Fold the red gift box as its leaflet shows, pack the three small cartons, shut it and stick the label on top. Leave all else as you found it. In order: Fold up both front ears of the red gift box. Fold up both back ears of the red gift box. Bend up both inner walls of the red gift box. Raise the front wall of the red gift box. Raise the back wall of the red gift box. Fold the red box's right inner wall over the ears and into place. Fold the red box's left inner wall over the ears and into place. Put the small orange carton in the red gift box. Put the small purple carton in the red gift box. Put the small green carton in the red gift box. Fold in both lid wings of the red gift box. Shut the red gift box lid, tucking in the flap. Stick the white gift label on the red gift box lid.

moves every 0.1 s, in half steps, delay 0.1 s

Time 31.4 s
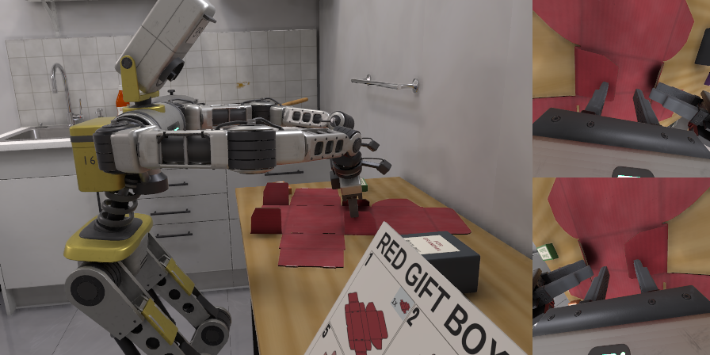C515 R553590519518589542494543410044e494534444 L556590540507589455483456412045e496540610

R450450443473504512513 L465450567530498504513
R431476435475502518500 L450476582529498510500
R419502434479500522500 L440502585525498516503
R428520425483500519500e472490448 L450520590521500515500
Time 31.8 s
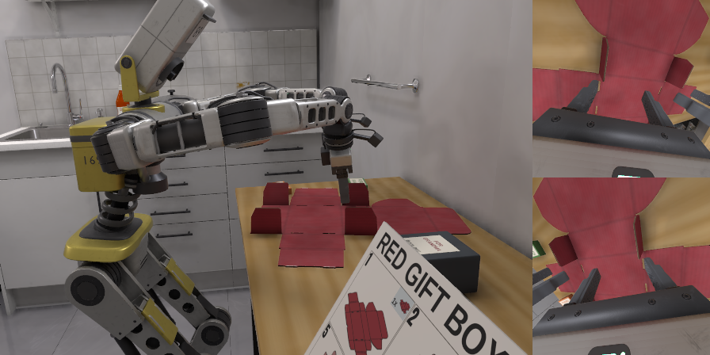C515 R544579509511597524490525404078e491523441 L549579552505597475485476404077e493529615

R442528416487502513500e465500438 L465528595515500509500
R453534411490500507500e461506437 L479534596510500503500
R459538411492500503503 L485538597508500501500
R463536410494500500500 L487536597508500499500
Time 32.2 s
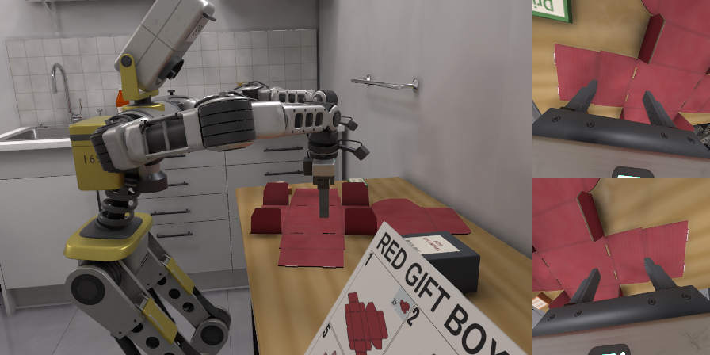C515 R531584492502599514487514402078e484523429 L541584572499599486487486402080e486529626

R464538412494500502500 L487538595506500500500
R468550422494500502500 L490550581506500500500
R476562440494500500500 L490562563
R486562469 L494562532504500500500
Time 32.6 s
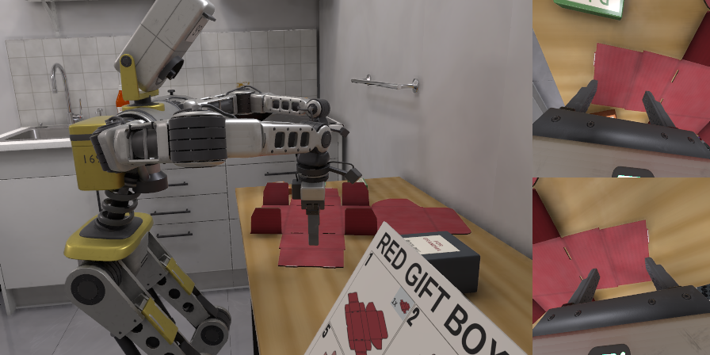C515 R523593473501600509487510401081e474527416 L538593592499600491488491401080e478533636

R495552492 L499552510502500500500
R500532502 L500530498
L500510498
L500504498
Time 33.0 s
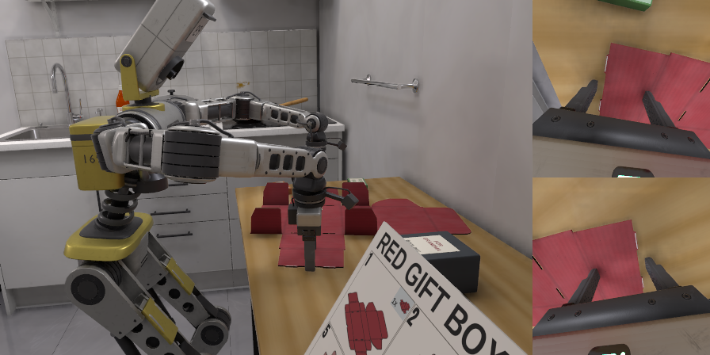C515 R521603469501600508487508401081e472531414 L538603596499600492487492401080e477537637

hold
hold
R501504510 L497504490
R499504518e511492511 L495504482
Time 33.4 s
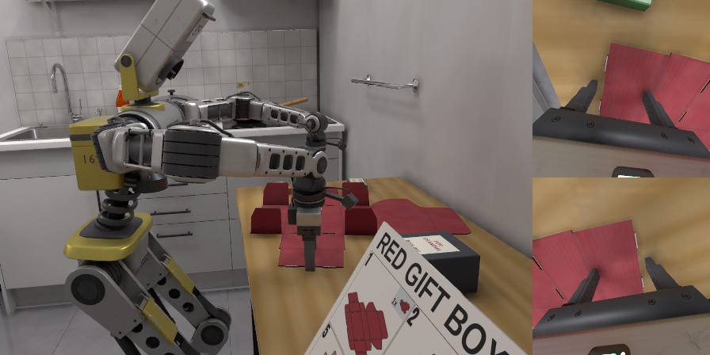C515 R521603469502600507487507401081e472531415 L538603596499600493487493401081e477537637

R499502520e511492511 L492502478
R499500518e506500506 L495502484
R501496510 L499496490
R500486506 L499486492
